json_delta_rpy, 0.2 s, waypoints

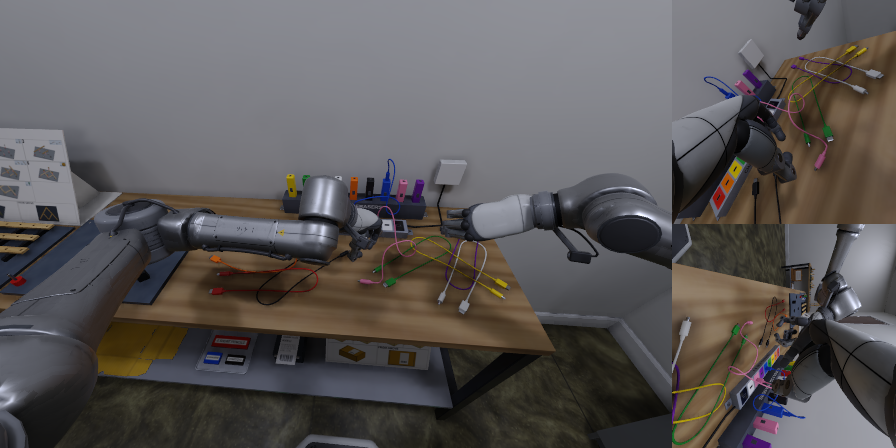R 549 -224 186, 70 26 -67, -34 94 0, 12, tips 15 31 134, 17 70 135, 6 48 81, -11 43 71. L 539 -33 101, 0 -1 -100, -77 63 0, 10, tips 17 -32 122, 18 -70 124, 6 -47 80, -11 -44 72. Base. Head 4 42. Camera 138 4 556, 74 6 -67, 7 -100 0

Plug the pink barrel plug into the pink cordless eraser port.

{"right": {"position": {"x": -0.1, "y": 0.1, "z": 0.1}, "thumb": {"thumb_x": 0.3, "thumb_y": -0.2, "thumb_z": 0.1}, "index": {"index_x": 0.2, "index_y": 0.1, "index_z": 0.1}, "middle": {"middle_x": -0.1, "middle_y": -0.1, "middle_z": -0.1}, "ring": {"ring_x": 0.0, "ring_y": 0.0, "ring_z": 0.1}}, "left": {"position": {"x": -8.5, "y": 5.6, "z": -9.9}, "rotation": {"roll": 0.6, "pitch": 0.0, "yaw": 9.5}, "thumb": {"thumb_x": -0.1, "thumb_y": -0.5, "thumb_z": -0.6}, "index": {"index_x": -0.5, "index_y": 1.2, "index_z": -0.2}, "middle": {"middle_x": -0.2, "middle_y": -0.5, "middle_z": -0.2}, "ring": {"ring_x": 0.0, "ring_y": 0.0, "ring_z": 0.1}}, "base": {"forward": 0.0, "left": -0.1, "turn_left": 0.0}, "head": {"pan": -0.1, "tilt": 0.0}}
